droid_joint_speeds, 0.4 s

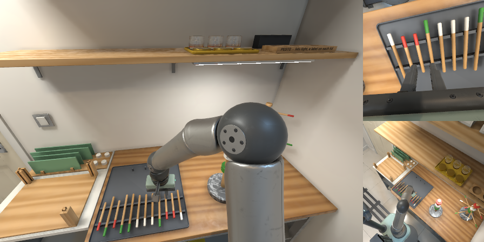R joints 8 19 36 125 -23 37 50, 423 159 115, 8 0 -100, 10 99 0, 23. Torso joints 548. Base. Head -9 30. Camera 22 136 724, 85 -13 -51, -15 -99 0

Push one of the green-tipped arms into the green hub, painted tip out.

[-0.29, 0.28, -0.20, 0.02, -0.37, -0.26, 0.20, 0.79, 0.000, 0.000, 0.000, 0.000, 0.00, 0.00]
